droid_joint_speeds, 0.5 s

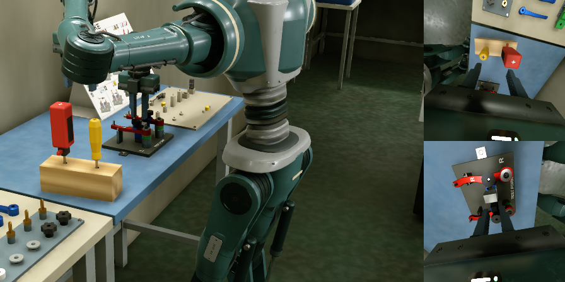R joints 72 12 -90 100 -108 89 -14, 371 25 93, 0 1 -100, -98 -21 0, 23. L joints 104 84 -87 131 -78 102 -32, 312 330 274, 0 0 -100, 99 17 0, 56. Torso joints 487. Base. Camera -663 1384 734, 46 -80 -39, -86 -52 4

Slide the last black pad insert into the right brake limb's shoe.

[0.06, 0.37, 0.06, 0.20, 0.08, 0.01, -0.17, 0.76, 0.00, 0.00, 0.00, 0.00, 0.00, 0.00, 0.00, 0.49, 0.000, 0.000, 0.000, 0.000]
